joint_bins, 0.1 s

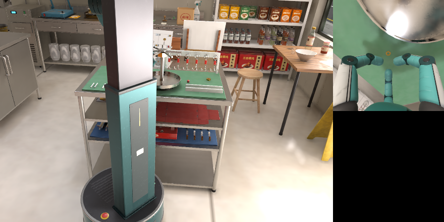R joints 57 42 44 -34 -64 -119, 338 -497 868, 0 0 -100, 32 95 0, 26, tips 0 -22 137, 18 11 136, -18 11 136. Torso joints 745. Base. Camera -1051 719 1558, 61 -63 -49, -70 -71 4

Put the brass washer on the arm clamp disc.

128 128 130 128 127 127 46 128 128 128 128 128 128 128 128 128 124 128 128 128
